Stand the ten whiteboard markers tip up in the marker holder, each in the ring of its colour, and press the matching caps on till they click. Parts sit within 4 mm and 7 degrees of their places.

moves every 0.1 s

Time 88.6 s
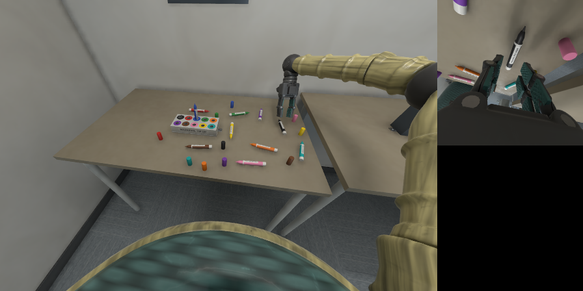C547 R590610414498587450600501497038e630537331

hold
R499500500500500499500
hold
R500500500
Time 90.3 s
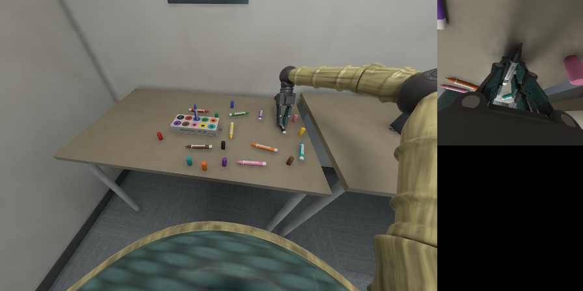C547 R591622414498587451600500497017e630542333

R496492500
R489482499
R472476496e491487502
R455475494e486487505
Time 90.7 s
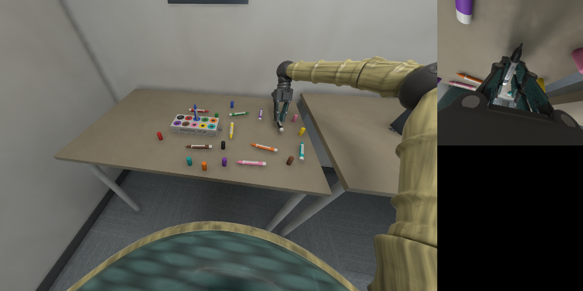C547 R585616413498587451600500497017e628538333

R443477493e480486508
R439481493e476486509
R437483492501500501500e476488509
R436485492504500502500e478487507
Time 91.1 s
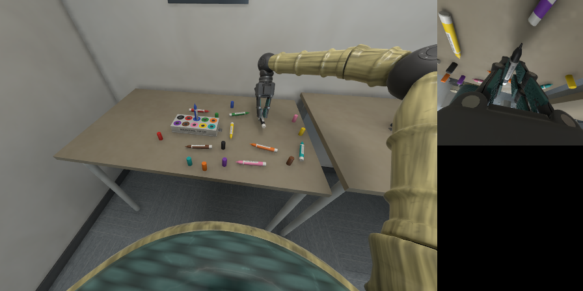C547 R559608410499587451600500497017e619532336

R437487492511499503500e485482500
R438487493519498504500e493477493
R440487494525497506500e499474488
R441487495528497506500e501473486
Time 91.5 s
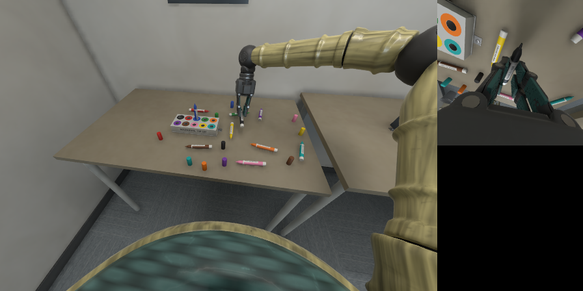C547 R530602407495598479600506502017e614523335

R442487495529497506500e498472486
R440486495530496506500e492469486
R441486495530496505500e484467487
R442487495530496504500e475464488
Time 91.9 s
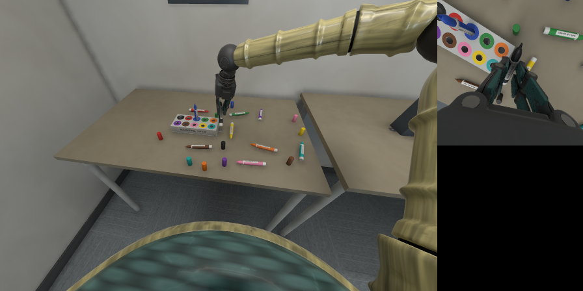C547 R507597405489598516599510510017e609510329

R441487495530496504500e465461488
R441486495530496503500e455460487
R443488496530497503500e447464489
R444490498529497502500e444473494
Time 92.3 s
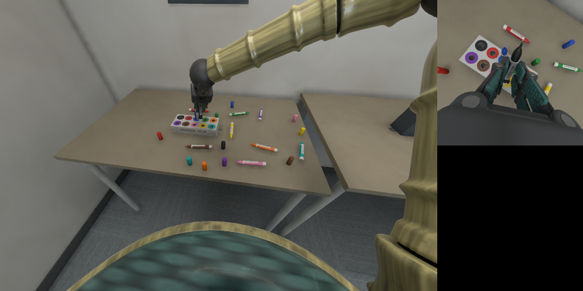C547 R479591403483578560598507519017e590494325

R444495503528497501500e442488504
R442500510527497501500e441505515
R448508518522498501500
R460515524515499501500
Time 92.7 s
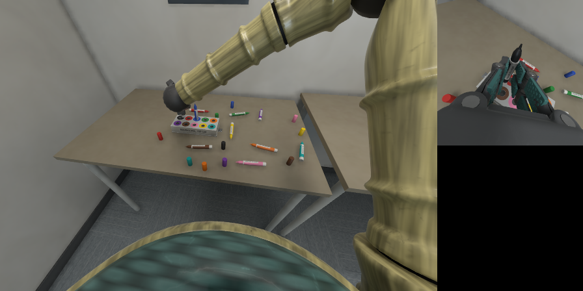C547 R457593408480554582597500523017e566494329

R476517523508499501500
R489514518504499501500
R497507510
R500502504
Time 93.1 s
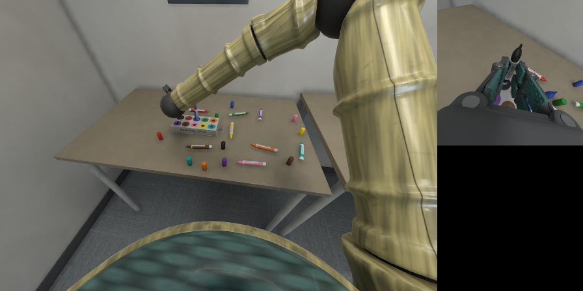C547 R452598414479550584597500524017e558501335

hold
hold
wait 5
R501502500499500500500
R501505500499500499500
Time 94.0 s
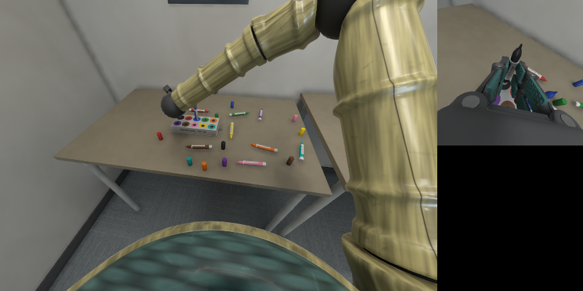C547 R452598414479550584597500524017e559501335

R500508500
R500512499
R500516499
R500519500
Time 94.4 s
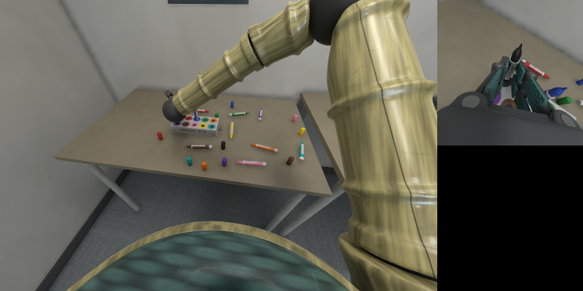C547 R452604414479550584597499524017e557504337

R500517500
R500512500
hold
R500502499
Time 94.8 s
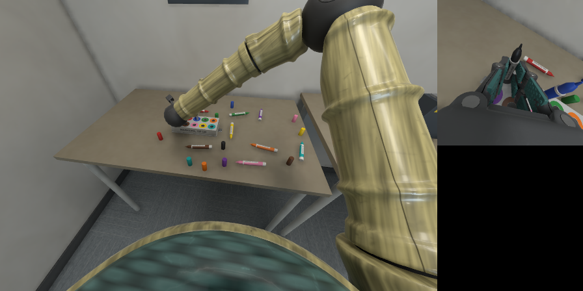C547 R452609414479550584597499524017e557508339

R500501500499500500500
hold
hold
R500501500500500500513
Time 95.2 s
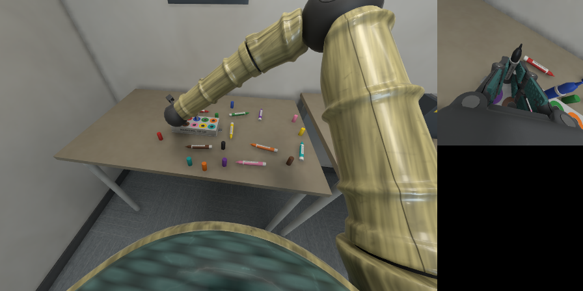C547 R452609414479551584597500524017e557508339

hold
R500500500
hold
R500498499
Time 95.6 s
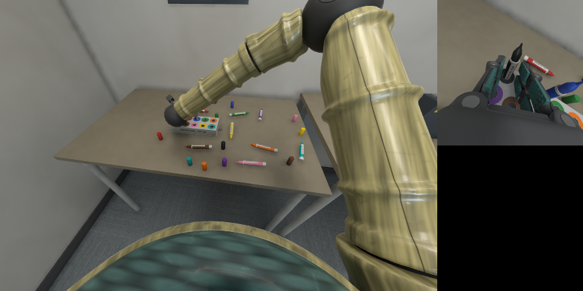C547 R452609414479551584597500524030e557508339

R500491497
R502481494499501502500
R504470493494504509500
R506464494487507518500
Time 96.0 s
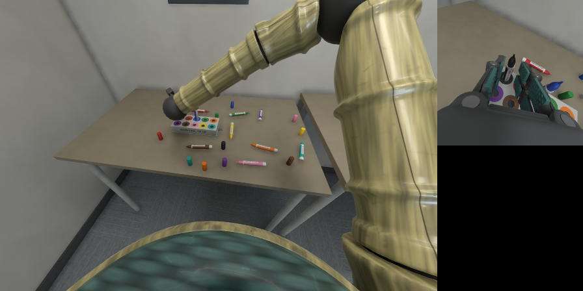C547 R454599412478554581597510520030e561504337

R509466499482511524500
R512473506479514528508
R513482514477515528500
R514490520477515527500
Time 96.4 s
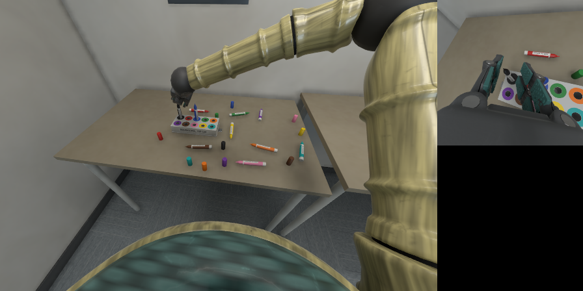C547 R459589415469567567586549491038e580506337

R514497523476517526500e534533512
R514502524475518524500e529538514
R514506525475518523500e524539514
R513508525475518522500e519539513
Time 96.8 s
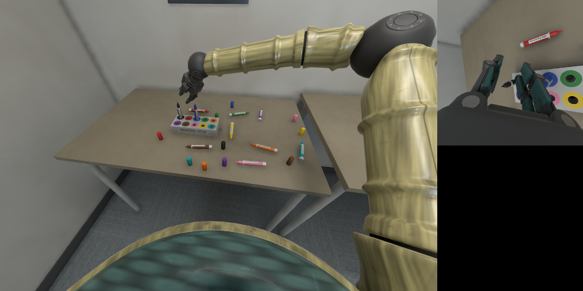C547 R465590425459577550557564448038e592521342

R512510524474519520500e514539513
R513511523472520519500e510539513
R513513522471521517500e506538512
R512514522471520516500e502537511
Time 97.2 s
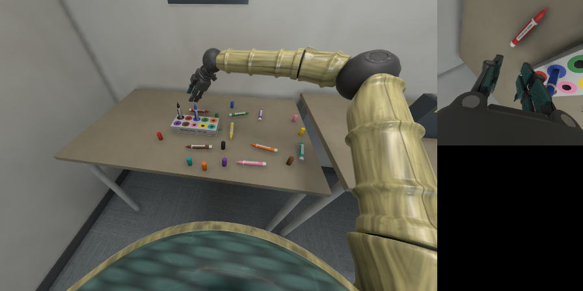C547 R470595435450581529520544413038e596538348

R511516521471520514500e496534511
R511518520471520512500e494533510
R511522519475517509500e492530509
R512524519481513507500e494528507
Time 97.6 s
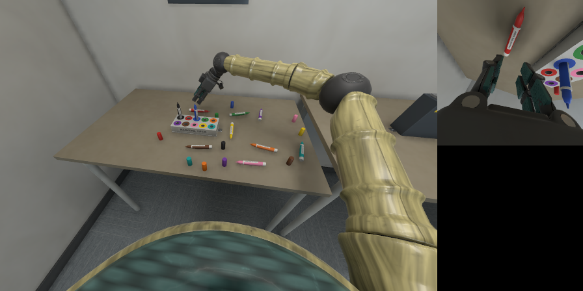C547 R475604444442580511490506401038e594552352

R510522514490508504500e496522506
R506516509497503501500e498514503
R503508504e499504501
hold
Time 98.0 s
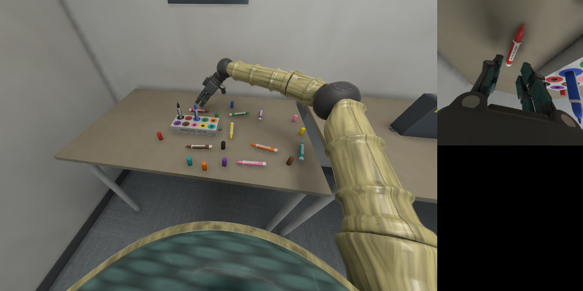C547 R478610448440580509485500401038e593559353

R500499500500500500500
hold
hold
hold
R500500499
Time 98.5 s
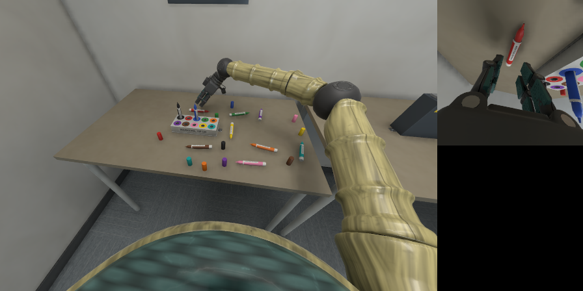C547 R478610448440580509485500401038e593559354

hold
hold
hold
R500510500500499499500
R500521501
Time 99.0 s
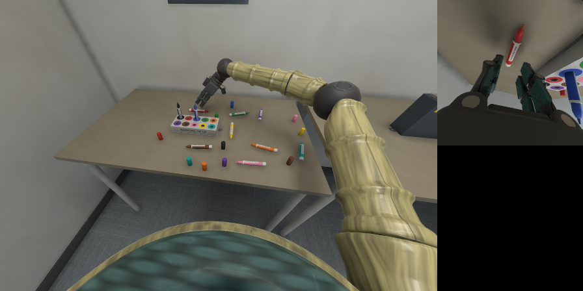C547 R478610448440580509485500401038e593559354

R500527501501499499500
R500524500e502515501
R500517499e502514501
R500512500500500500462e500508501
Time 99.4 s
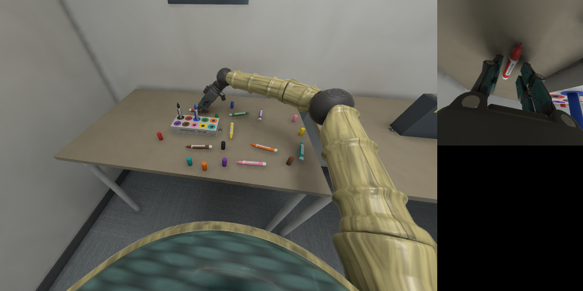C547 R478621448441580509487501401038e593565354

Re499500500
hold
R500500500
hold
